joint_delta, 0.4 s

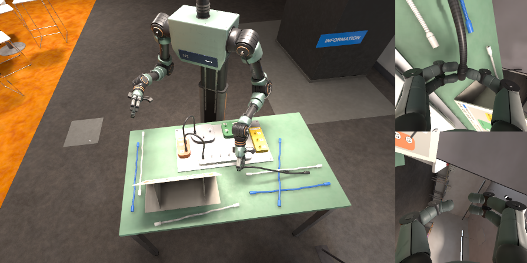R joints -14 12 128 51 -30 -59, 533 -157 422, 90 44 -1, -17 36 92, 23, tips 0 -20 129, 12 19 131, -12 20 131. L joints -19 21 106 -1 -60 -162, 422 399 93, 47 26 -84, 87 3 49, 11, tips 0 16 129, 12 -12 130, -12 -12 131. Torso joints 887. Base. Camera 1038 476 1188, -54 -30 -78, -43 90 -4

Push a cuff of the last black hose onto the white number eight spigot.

R501482504493487490500t500500500i500500500m500500500 L499508495508505503489t500489493i500509496m500510494 B506407500
